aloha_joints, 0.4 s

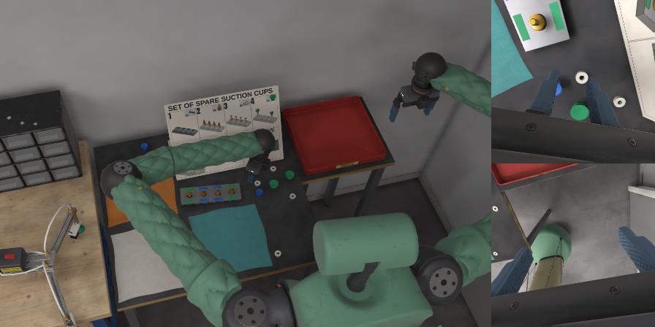R joints 132 74 -115 120 -72 98 -135, 599 -434 1269, 0 0 -100, 0 -100 0, 110. L joints 90 30 -105 108 81 -80 133, 707 38 930, 4 10 -99, 80 -59 -2, 36. Torso joints 736. Base. Camera -329 409 2602, 54 -18 -82, -26 -96 4
[1.566, 0.532, -1.841, 1.886, 1.411, -1.395, 2.317, 0.32, 2.311, 1.291, -2.000, 2.096, -1.265, 1.719, -2.357, 1.00, 0.736, 0.000, 0.000, 0.000]

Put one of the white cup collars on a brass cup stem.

[1.531, 0.519, -1.822, 1.844, 1.452, -1.313, 2.138, 0.35, 2.311, 1.291, -2.000, 2.096, -1.265, 1.719, -2.357, 1.00, 0.736, 0.000, 0.000, 0.000]
